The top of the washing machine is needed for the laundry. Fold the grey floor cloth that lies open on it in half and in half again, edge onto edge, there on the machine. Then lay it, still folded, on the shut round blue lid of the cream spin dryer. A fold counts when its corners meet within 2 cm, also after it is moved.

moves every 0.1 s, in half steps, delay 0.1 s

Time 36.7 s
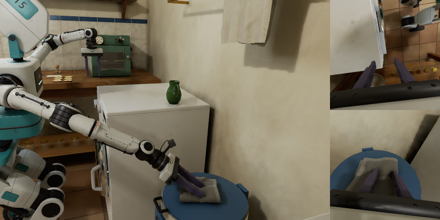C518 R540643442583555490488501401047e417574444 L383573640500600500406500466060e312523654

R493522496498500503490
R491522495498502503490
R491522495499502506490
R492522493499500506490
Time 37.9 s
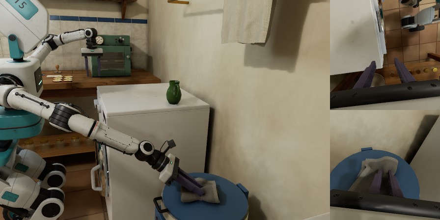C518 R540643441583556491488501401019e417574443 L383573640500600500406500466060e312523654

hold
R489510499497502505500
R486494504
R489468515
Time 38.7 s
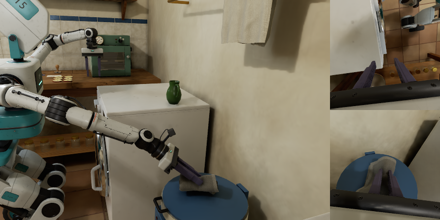C518 R539630447581557490487500401018e416563438 L384573640500600500406500466060e312523654

R505450560
R507460568
R507470573
R508484576
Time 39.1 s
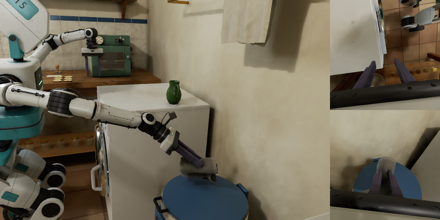C518 R540620461581557490487500401018e418559444 L384573640500600500406500466060e312523654

R508496576
R507504561e516502546
R506504542e511502534
R503502523e506502517
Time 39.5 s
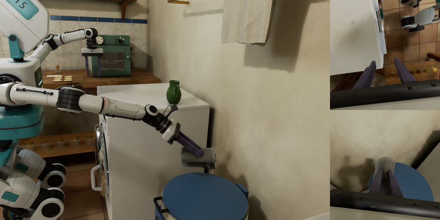C518 R541619474581557489487500401018e421559451 L384573640500600500406500466060e312523654

Re502500505
R500500500
hold
hold
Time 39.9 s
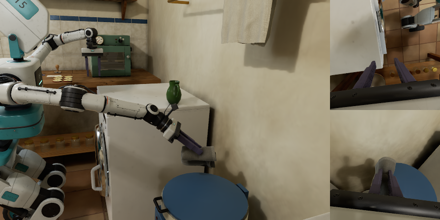C518 R542619477581557490487500401018e421560454 L384573640500600500406500466060e312523654

hold
hold
hold
hold
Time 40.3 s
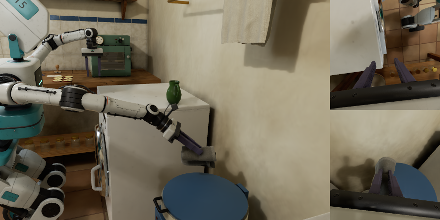C518 R542619477581557490487500401018e421560454 L384573640500600500406500466060e312523654

hold
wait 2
R501508487
R500518472
R498530455
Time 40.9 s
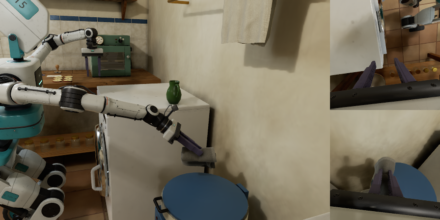C518 R542621475581557490487500401018e421560453 L384573640500600500406500466060e312523654

R498536446
R497538441
R495538444
R494538446
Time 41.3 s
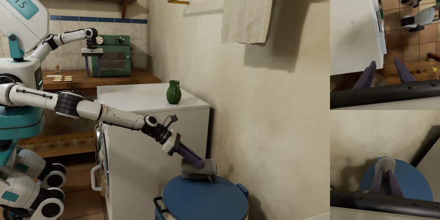C518 R541630462581557490487500401018e419565447 L384573640500600500406500466060e312523654

R493538450
R494540453
R495538456
R496534459
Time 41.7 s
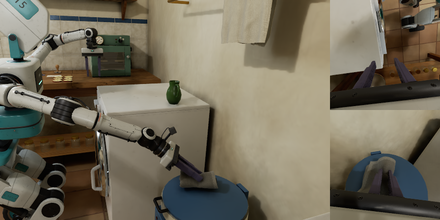C518 R540638451581557490487500401018e417569444 L384573640500600500406500466060e312523654

R495528465
R496520475
R497512480500500500540
R498508487499500502540
